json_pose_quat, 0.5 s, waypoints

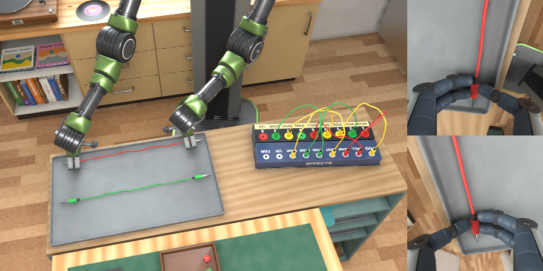R 576 -508 6, 8 -16 -98, 97 23 5, 10, tips 0 -15 129, 12 12 131, -12 13 131. L 460 -90 7, 2 13 -99, -97 -25 -5, 8, tips 0 13 129, 12 -12 131, -12 -13 131. Base. Camera 1342 15 1269, -59 -4 -81, -6 100 0
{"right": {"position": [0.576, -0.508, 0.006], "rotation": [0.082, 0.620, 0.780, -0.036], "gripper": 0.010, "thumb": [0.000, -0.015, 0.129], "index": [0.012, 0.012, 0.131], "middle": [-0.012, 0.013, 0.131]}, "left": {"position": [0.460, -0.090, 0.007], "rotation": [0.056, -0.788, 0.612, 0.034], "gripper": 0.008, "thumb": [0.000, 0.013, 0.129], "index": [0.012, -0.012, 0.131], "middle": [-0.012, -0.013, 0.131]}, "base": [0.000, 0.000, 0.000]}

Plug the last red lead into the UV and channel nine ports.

{"right": {"position": [0.577, -0.508, 0.003], "rotation": [0.084, 0.620, 0.779, -0.033], "gripper": 0.000, "thumb": [0.000, 0.005, 0.114], "index": [0.012, -0.003, 0.121], "middle": [-0.012, -0.003, 0.121]}, "left": {"position": [0.460, -0.089, 0.004], "rotation": [0.060, -0.788, 0.611, 0.032], "gripper": 0.000, "thumb": [0.000, -0.008, 0.113], "index": [0.012, 0.005, 0.120], "middle": [-0.012, 0.004, 0.120]}}
